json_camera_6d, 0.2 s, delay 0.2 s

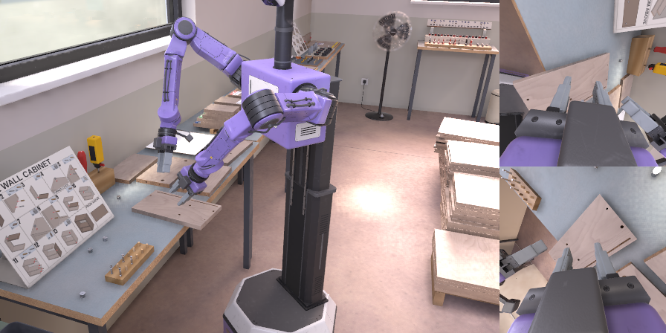R -325 11 1668, -9 99 -8, -53 2 85, 44. L -253 104 1560, -59 59 55, -57 -79 24, 44. Base. Camera 1663, 1 -91 -42
{"right": {"position": [-0.325, 0.011, 1.668], "rotation": [-0.840, -0.122, -0.528, -0.534, 0.018, 0.845], "gripper": 0.044}, "left": {"position": [-0.253, 0.104, 1.560], "rotation": [-0.578, 0.174, -0.797, -0.567, -0.788, 0.239], "gripper": 0.044}, "base": [0.000, 0.000, 0.000]}

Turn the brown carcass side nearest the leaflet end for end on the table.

{"right": {"position": [-0.276, 0.018, 1.678], "rotation": [-0.985, -0.169, 0.032, 0.024, 0.048, 0.999], "gripper": 0.044}, "left": {"position": [-0.284, 0.083, 1.528], "rotation": [-0.894, -0.016, -0.447, -0.110, -0.961, 0.254], "gripper": 0.044}, "base": [0.000, 0.000, 0.000]}
